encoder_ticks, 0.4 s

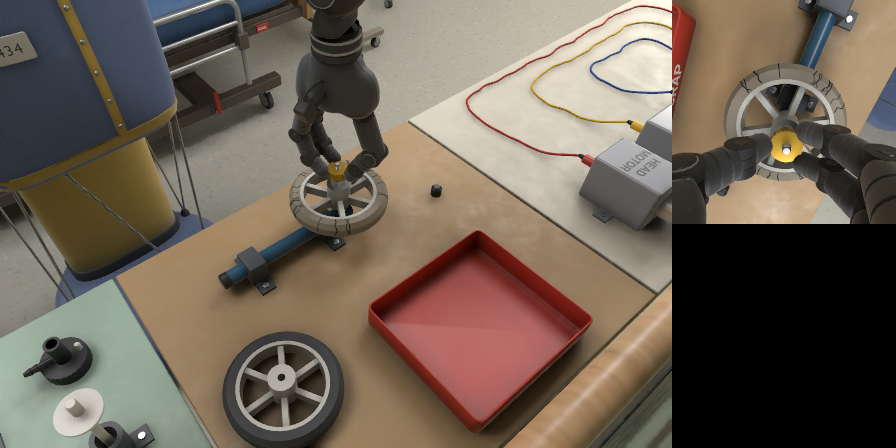R joints 138 -6 -122 105 -41 37 7, 609 225 889, -1 0 -100, -96 -28 1, 19, tips 0 -22 176, 15 20 178, -15 19 177. Torso joints 457. Camera 1031 -122 1384, -52 41 -75, 64 76 -2
3616,1980,657,3237,1577,2474,2127,19,0,-22,176,15,20,178,-15,19,177,457

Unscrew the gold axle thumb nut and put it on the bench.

3676,1943,585,3246,1704,2500,1616,4,0,-12,172,15,13,175,-15,15,176,457
